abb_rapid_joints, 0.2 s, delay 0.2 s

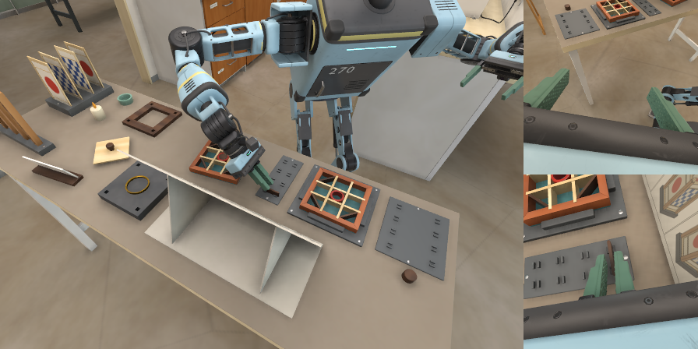R joints 133 87 -116 106 -59 42 -51, 504 -401 40, 43 55 -72, 78 -62 0, 12. L joints 9 65 46 134 -61 70 -44, 370 297 199, 36 -78 -52, -93 -32 -17, 110. Torso joints 338. Base. Camera 970 -506 623, -65 12 -75, 17 98 1
T_ROB_R: MoveAbsJ [133.2,86.9,-115.8,105.5,-59.1,41.9,-51.4], vmax, fine, tool0;
T_ROB_R: g_MoveTo 11.7;
T_ROB_L: MoveAbsJ [9.4,65.5,45.6,134.5,-60.5,70.4,-43.6], vmax, fine, tool0;
T_ROB_L: g_MoveTo 110.0;
Set_torso [337.5];
Set_base [0.0,0.0,0.0];

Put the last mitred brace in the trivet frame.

T_ROB_R: MoveAbsJ [131.7,84.7,-116.4,105.1,-59.3,39.1,-50.8], vmax, fine, tool0;
Set_base [-0.2,-0.1,0.0];
